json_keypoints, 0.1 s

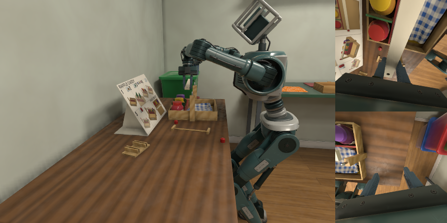R 427 -423 1031, 1 1 -100, 35 -94 0, 68. L 429 19 1002, -1 26 -97, -100 -8 -1, 27. Base. Camera 245 1287 1248, 23 -93 -30, -97 -23 -3
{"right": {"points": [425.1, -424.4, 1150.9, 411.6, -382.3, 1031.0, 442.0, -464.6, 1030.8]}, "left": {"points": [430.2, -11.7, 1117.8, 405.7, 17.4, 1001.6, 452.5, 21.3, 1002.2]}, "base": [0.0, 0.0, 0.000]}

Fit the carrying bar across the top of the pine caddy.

{"right": {"points": [425.1, -424.1, 1150.9, 411.6, -382.0, 1031.0, 442.0, -464.3, 1030.8]}, "left": {"points": [429.4, -12.3, 1117.2, 418.1, 17.1, 1000.9, 438.2, 18.5, 1001.1]}, "base": [0.0, 0.2, 0.000]}
